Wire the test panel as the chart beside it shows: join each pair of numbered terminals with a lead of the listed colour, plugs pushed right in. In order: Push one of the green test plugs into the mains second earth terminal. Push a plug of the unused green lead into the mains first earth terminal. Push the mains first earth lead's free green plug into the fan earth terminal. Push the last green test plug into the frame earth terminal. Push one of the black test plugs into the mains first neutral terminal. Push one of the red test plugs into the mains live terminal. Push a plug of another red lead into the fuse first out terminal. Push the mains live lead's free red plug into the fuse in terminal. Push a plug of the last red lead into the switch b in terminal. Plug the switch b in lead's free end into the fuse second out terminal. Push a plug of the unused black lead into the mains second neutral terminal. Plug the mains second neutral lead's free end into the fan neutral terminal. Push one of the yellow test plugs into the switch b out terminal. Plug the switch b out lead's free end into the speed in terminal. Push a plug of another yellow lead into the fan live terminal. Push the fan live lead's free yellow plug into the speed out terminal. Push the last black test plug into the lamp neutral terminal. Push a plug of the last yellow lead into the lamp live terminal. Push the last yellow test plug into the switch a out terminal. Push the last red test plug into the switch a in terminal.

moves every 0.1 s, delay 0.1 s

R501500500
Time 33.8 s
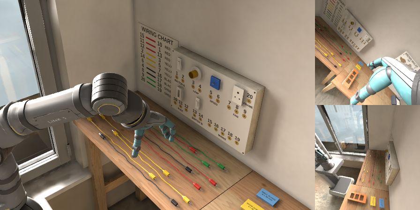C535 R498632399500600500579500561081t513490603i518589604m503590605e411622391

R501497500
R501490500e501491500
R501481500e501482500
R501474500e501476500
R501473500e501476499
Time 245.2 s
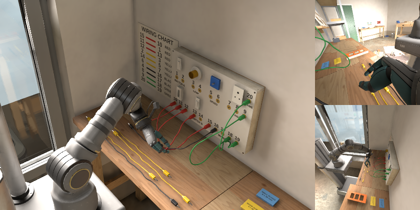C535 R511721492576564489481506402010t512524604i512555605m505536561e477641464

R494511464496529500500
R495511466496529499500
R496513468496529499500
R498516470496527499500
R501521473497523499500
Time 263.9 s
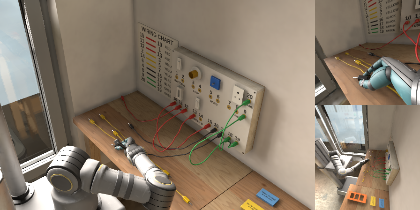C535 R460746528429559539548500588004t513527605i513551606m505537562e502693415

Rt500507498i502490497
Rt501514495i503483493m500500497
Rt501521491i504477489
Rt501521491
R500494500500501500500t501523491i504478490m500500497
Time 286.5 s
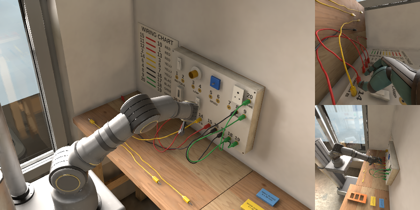C535 R531708530547576545439492579010t513522604i513556605m506535560e490635434

R473493504501513526500e493492500
R476496505501513526500m500501501
R478497506502513526500
R479499506502512526500
R481499506503512526500m499501501
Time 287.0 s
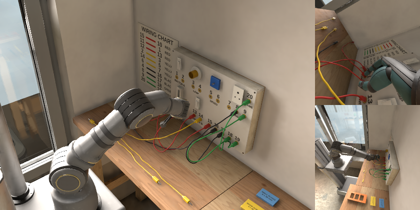C535 R518706533522590539466470589010t513523604i513556605m506536561e486631434

R481500506503512526500
R481501506503512526500
R481502507503511527500
R482503507504510527500
R481504507504510527500e512513494
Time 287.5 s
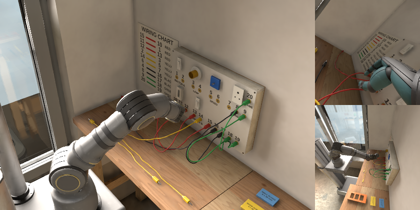C535 R508707536490590542499457590011t513523604i513556605m505537562e487632434

R480504507504511526500e514516492
R479505507503510526500e514518493
R478506508503510527500e515520493
R475508509503509527500e515522496
R473510510502510527500
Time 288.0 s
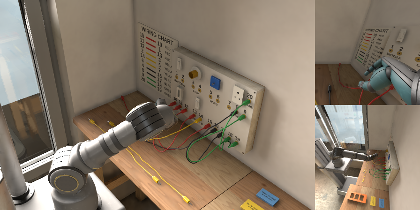C535 R498709540464578551530458586011t513523604i513556605m505537562e494640431

R467513512501510527500
R461516515499510527500
R453521519494510524500
R449527522490511519500
R449533522488513514500
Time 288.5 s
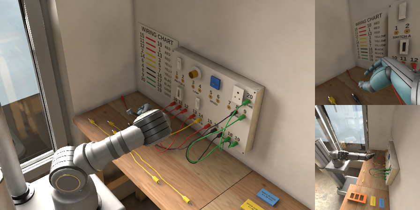C535 R478716548442557558559481578011t513523604i513556605m505537562e498648436

R454537521488513510500
R463537518490510506500
R472535515494506502500
R481529511
R488522507
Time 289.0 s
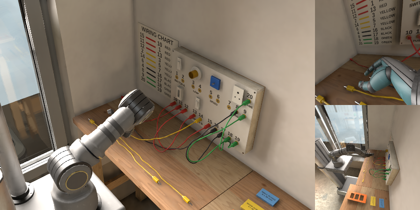C535 R460733557444558558572500570011t513523604i513556605m505537562e486648460

R495512503
R499504501
hold
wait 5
R496502504
R491505509500499501500
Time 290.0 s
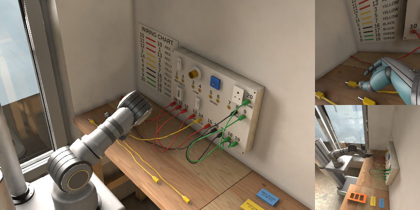C535 R458737559444559559572499569011t513523604i513556605m505537562e484652465

R486510514500498501500
R485514515500498500500
R486516514
R489516511499499500500
R493513507
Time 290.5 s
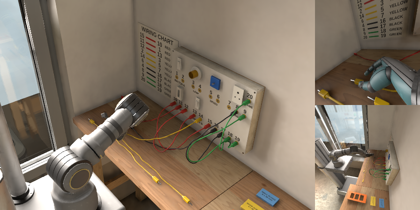C535 R452742565443558557570500571011t513523604i513556605m505537562e481658470

R497510503
R499505501
hold
Rt499501500
Rt500506499i501495499m500500499
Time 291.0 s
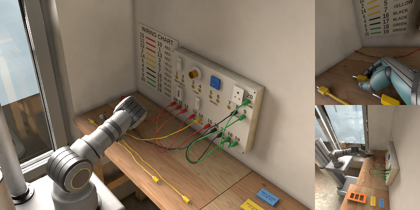C535 R450746567442559556570500571011t513523604i513556605m505537562e480662473

Rt500511497i501490497m500500497
Rt501516495i502484495
Rt501516494i502485494m500500497
Rt500509497i501492497m500500497
Rt500503499i501497499
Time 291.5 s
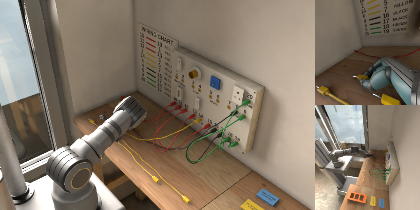C535 R450747567442559556570501571001t514530603i514549603m505537559e480662473

R501495499m500500497
R503488498
R507478496t500505499i500496499m500500498
R512471493m500500498
R517465488500503500500
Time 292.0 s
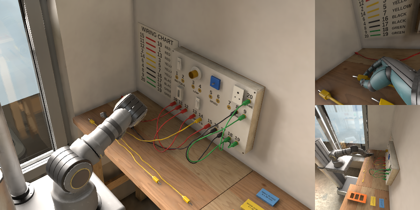C535 R451741566442559557570500571002t513529603i514550604m505537555e480659471

R522460481500508499500i500495499m500501498
R526457475500514499500
R529456469500519498500t501507498i501492498
R530458467500523497500t501509497i502491497
R530460466500525497500t501511497i502489496
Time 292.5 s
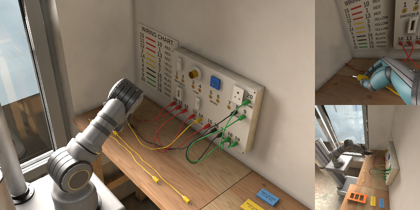C535 R463723556455560566583499556002t513529603i513550604m505538553e478639462

R529464468501527497500t501513496i502487495
R528467469501527497500t501514495i502486494
R527470471502527498500t502515494i503485494
R526471473502527499500t502517493i503483493
R526473475502528499500t502516494
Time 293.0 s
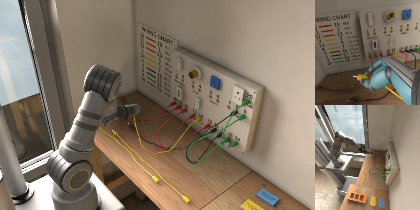C535 R475708543485560579597495522001t513530603i514549604m505538553e464621451

R526474477502528499500
R527476479502527500500
R529476480502527501500
R530477481502527502500
R531477482501527502500
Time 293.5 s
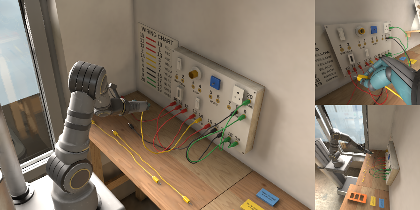C535 R490695531524557579596495474001t513530603i513549604m505538553e455616446

R533477483501527503500
R536478483500527503500
R541479483499527503500t502511496i502489496
R547480484498526503500t501506498i501494498
R553483485498522503500
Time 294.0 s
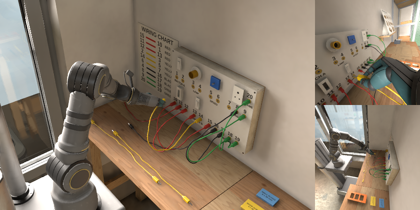C535 R505685523550558564579499439001t513530603i514549604m505538553e455615445

R558487486499516503500
R558493490499509502500
R556499496499504501500i501492497
R548504503t501509497i502490496
R539505509t501511497i502488496
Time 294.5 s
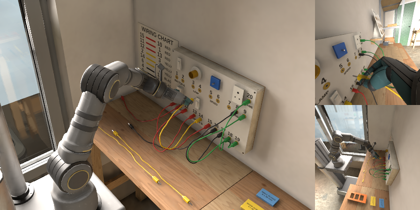C535 R531681517561562549562500422002t514530604i514550604m505538553e463619447

R529505512t501513495i502487495
R520504511t502515494i502485494
R512502508t501513495i501487495
R506500504t501507498i501493498
R502500501t500505499i501494498
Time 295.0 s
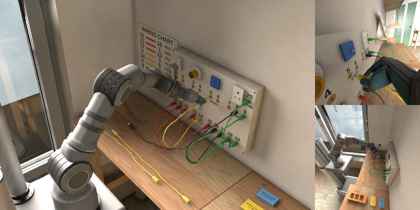C535 R545683522561562549562500422001t514530603i513549604m505538553e470625452

hold
hold
Rt501508498i501493498
hold
R501500500
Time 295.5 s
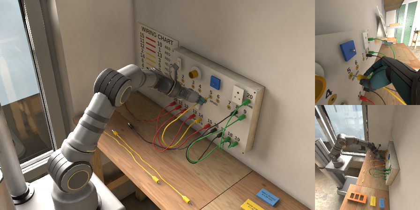C535 R545683522561562549562500422002t514529604i513549604m505538553e471625452

R502500502
R503500503
R504500503
R504501502
R504500502
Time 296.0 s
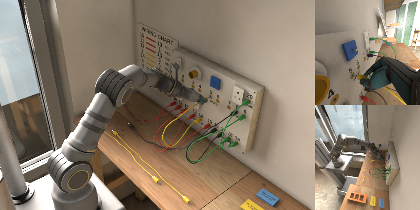C535 R546683523561562549562500422002t514530604i513550605m505538553e471626453

R504500502
R504499502
hold
hold
hold
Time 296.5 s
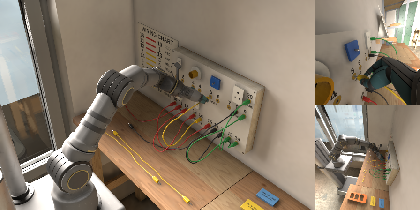C535 R547683524561562549562500422002t513530604i513550605m505538553e472627454

hold
R502500501t501508497i502490496
R503499502499500501500t500511497i502488496
R505499504498500502500t501511496
R506499505t501514495i502486495
R506500506t502517493i503483492
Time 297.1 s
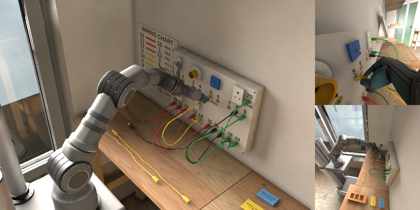C535 R548683525561563548562500422001t513530604i513549605m505538553e473628454

R506500506t503519492i504480491
R507500506t504522490i505477489
R507500507t504524489i505475488
R507501507t504525488i505474486
R506501507
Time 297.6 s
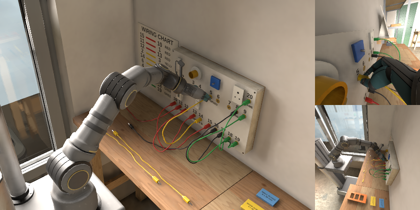C535 R550683526561564548562500422000t512531603i513550605m505538553e474630456

hold
hold
hold
R503500502t504512496i503486495
R501499499500500500500t501500500i500499500
R501499498t500499500i499501500
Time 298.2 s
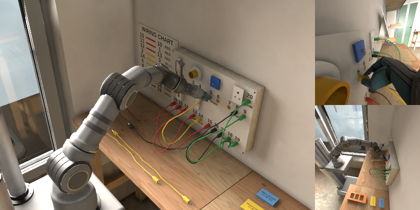C535 R550683527561564547562500421000t510532603i514550605m505538553e474631456

Rt500499500i499501500
Rt500499500i500502500
R500499499t500498500i500502500
R496495495499499500500i500503500
R490490491498498500500t501498499i500500499
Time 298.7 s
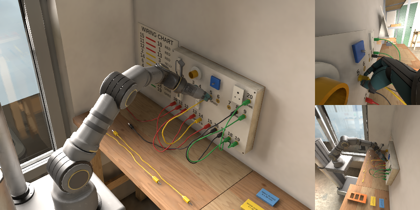C535 R550682526561564547562500421005t510528604i513553605m505538553e474630456

R482485483493496501500t501499500
R474484478488493501500t501498500i500499500m500500501
R468484472482490501500t501498501i499501501m500500502
R465487470478488501500t501497501i499502501m500499506
R465491469475486501500t501498501m500499504
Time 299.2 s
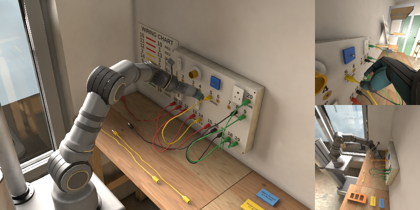C535 R541677519556571543568490428007t511526604i513554605m505538553e467621448

R467495469474486501500m500498504
R469500469474486502500t501499500m500499503
R471505470474486502500m500499503
R474511470474486503500m500500502
R477516470474486503500m500500502
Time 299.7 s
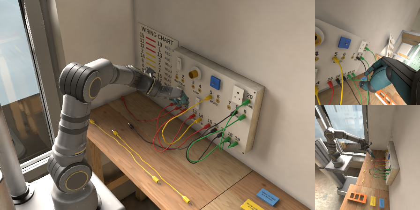C535 R523676502546586520584465458009t512523604i513555606m505535560e453612437

R480521470474486503500
R483525471474486503500m500501501
R486529472475486504500m500501501
R489532473475486504500
R492535474475485504500m500501501
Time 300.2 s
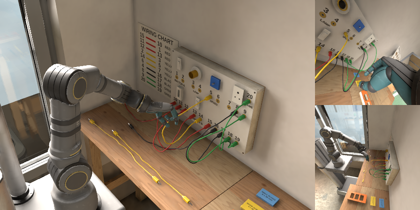C535 R514687488540591492591460495010t512523604i513555606m505536561e444610432

R495537476475485505500
R498539478475485505500
R501540480475485505500
R505541482475485505500
R507543483476485505500
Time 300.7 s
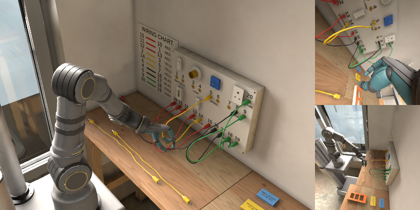C535 R512705476538585465590473533010t512523604i513555606m505536562e449611434

R510546484477485504500e541517519
R510547485478485504500
R511546485481487504500
R511541486485490503500
R510533488491494502500
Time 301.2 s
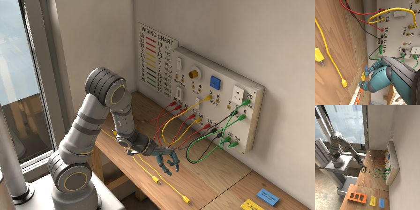C535 R516726468543572446581496558010t512523604i513555606m505537562e467619443

R508523490496497501500
R505512494
R502504498500499500500
hold
hold
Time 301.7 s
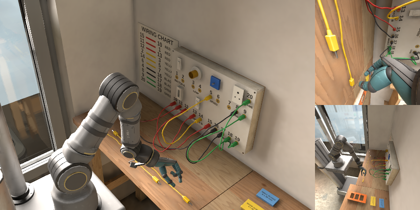C535 R519734465545569444578500562010t512523604i513555606m505536562e475626447

hold
R505505495
R510511491
R514517488
R514520487
R513521488
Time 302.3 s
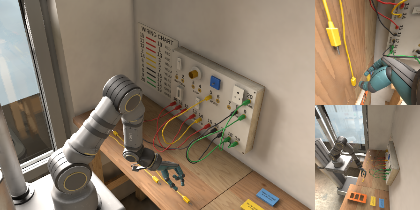C535 R521737463545569444578500562010t512523604i513555606m505536562e478628447

R510520490
R507516493
R504512495
hold
hold
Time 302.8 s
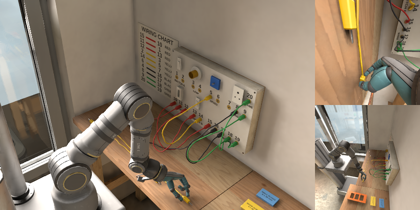C535 R526746458545569444578500562010t512523604i513555606m505536562e485635448

R500501500
hold
Rt501500500
Rt501505500i501494500
hold
Ri501494500
Rt500504500i501492499
